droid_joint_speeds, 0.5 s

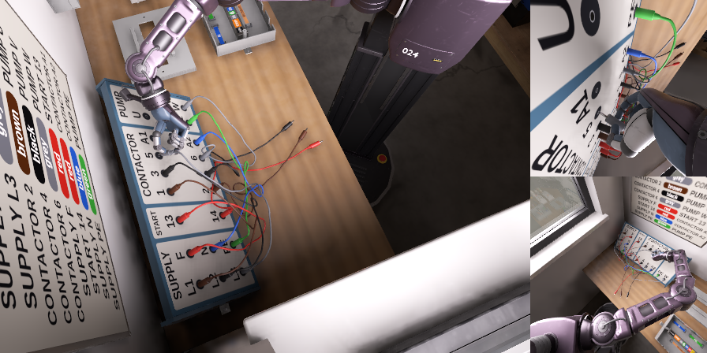R joints 76 80 -96 60 -27 61 -32, 498 -490 175, 93 23 -28, -36 62 -69, 2, tips 16 28 90, 18 47 92, 5 38 53, -8 37 47, -18 35 43. Torso joints 747. Base. Camera 750 -201 958, -33 -7 -94, -32 95 4

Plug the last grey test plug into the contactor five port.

[-0.01, -0.05, 0.00, -0.08, 0.01, 0.03, 0.01, 1.00, 0.001, 0.002, 0.002, 0.001, -0.002, -0.001, 0.000, 0.000, 0.000, 0.000, 0.000, 0.000, 0.000, 0.000, 0.000, 0.000, 0.000, 0.000, 0.000]
